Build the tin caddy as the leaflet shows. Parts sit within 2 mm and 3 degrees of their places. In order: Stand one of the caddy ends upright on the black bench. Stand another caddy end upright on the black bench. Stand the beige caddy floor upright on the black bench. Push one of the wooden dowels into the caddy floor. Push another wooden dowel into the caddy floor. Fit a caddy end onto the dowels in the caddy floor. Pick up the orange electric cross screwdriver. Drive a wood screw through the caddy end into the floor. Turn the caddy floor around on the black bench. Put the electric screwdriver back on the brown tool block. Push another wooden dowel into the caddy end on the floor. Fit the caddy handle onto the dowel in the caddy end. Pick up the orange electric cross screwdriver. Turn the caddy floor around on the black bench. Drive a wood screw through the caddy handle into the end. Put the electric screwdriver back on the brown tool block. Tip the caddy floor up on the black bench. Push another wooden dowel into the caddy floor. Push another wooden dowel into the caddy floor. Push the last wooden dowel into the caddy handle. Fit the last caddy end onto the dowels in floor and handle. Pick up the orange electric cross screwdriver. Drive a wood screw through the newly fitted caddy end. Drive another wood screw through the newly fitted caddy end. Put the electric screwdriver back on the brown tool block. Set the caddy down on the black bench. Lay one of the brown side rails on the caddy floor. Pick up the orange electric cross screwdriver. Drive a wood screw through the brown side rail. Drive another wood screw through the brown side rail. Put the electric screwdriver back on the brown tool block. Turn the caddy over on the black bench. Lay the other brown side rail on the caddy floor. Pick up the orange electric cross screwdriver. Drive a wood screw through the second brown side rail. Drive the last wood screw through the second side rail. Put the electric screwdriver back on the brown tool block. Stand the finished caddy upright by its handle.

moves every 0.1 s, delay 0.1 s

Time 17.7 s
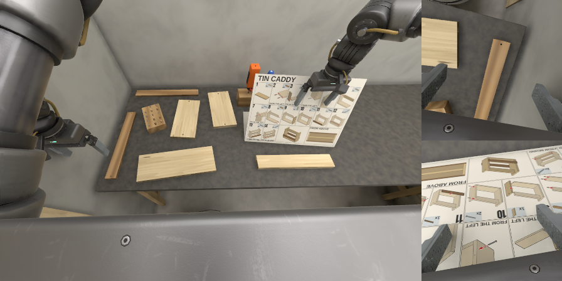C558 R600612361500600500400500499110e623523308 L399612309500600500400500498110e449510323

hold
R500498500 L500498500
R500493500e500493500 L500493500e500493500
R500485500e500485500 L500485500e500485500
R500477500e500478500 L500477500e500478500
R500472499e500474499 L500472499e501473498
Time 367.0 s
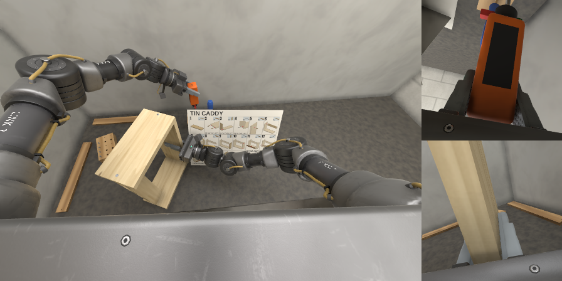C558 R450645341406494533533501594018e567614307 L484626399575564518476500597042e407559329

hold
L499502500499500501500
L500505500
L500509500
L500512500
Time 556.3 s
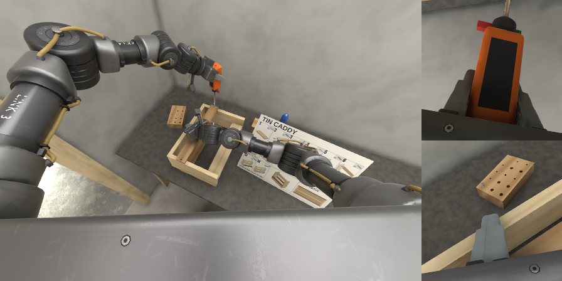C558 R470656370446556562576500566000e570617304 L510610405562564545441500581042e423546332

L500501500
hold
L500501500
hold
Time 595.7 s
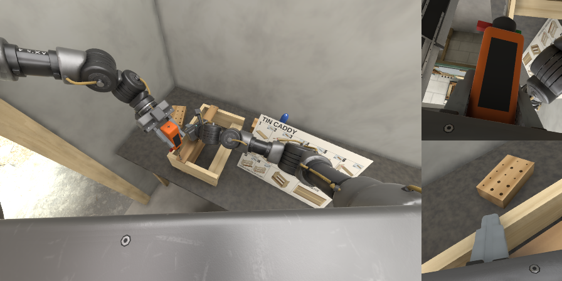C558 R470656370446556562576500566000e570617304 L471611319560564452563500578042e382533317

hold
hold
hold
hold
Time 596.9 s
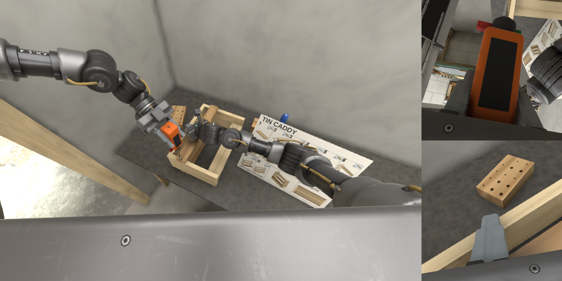C558 R470656370446556562576500566000e570617304 L471611319560564452562500578042e382534318

hold
L500506500
hold
hold
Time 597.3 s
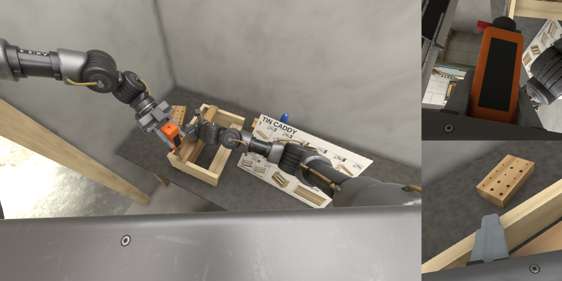C558 R470656370446556562576500566000e571617304 L471612319560564452562500578042e382534318

L500506501
hold
hold
hold
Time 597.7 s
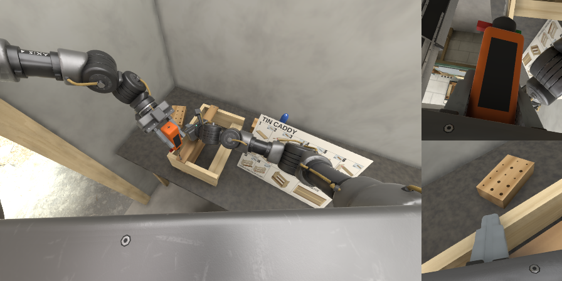C558 R470656370446556562576500566000e570617304 L471612320560564452562500578042e382534318

hold
hold
L500505500
hold
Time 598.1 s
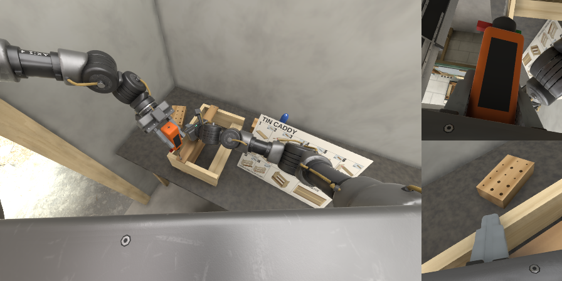C558 R470656370446556562576500566000e571617304 L471612319560564452562500578042e382534318

L500505500
hold
L500506500
hold
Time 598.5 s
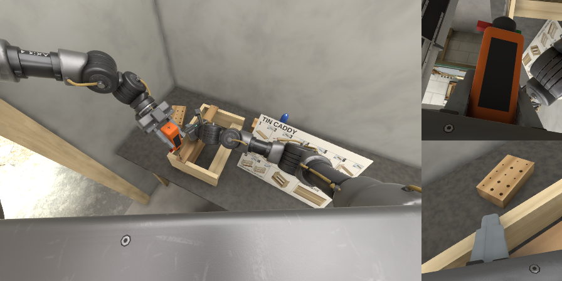C558 R470656370446556562576500566000e571617304 L471612319560564452562500578042e382534318

hold
L500506501
L500507501
hold
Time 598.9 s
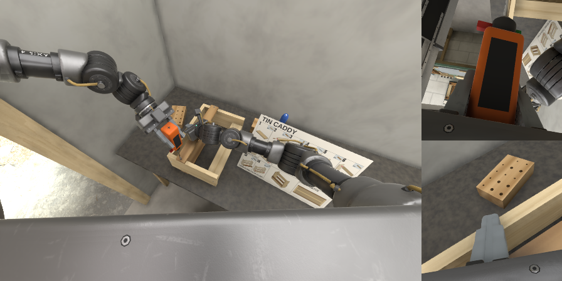C558 R470656370446556562576500566000e570617305 L471612320560564452562500578042e382534318

L500507500
hold
L500507500
hold
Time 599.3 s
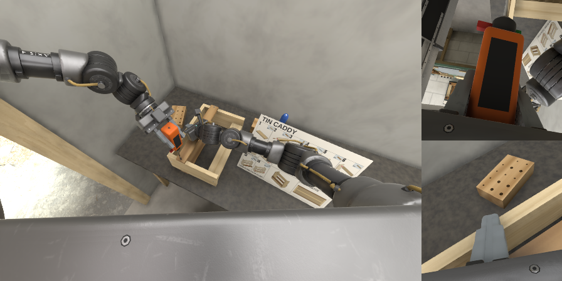C558 R470656370446556562576500566000e570617305 L471612319560564452562500578042e382535318

L500508500
hold
hold
L500508501
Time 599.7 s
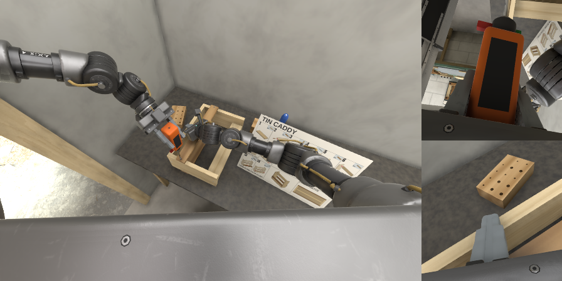C558 R470656370446556562576500566000e570617305 L471613320560564452562500578042e382535318

hold
L500508500
L500508500
L500508500
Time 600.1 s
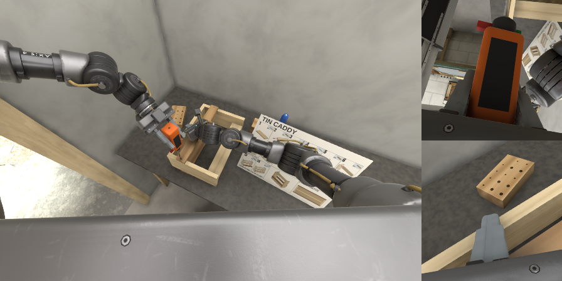C558 R470656370446556562576500566000e570617305 L471613320560564452562500578042e382535318

hold
L500509500
hold
hold
